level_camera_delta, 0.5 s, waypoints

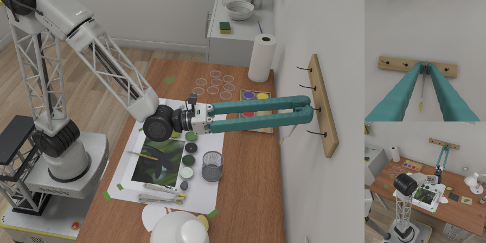R 330 567 601, 97 -21 -8, -8 0 -100, 14. Camera 1013, 0 71 70, 100 0 0

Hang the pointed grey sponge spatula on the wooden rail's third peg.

R507500499500499500498
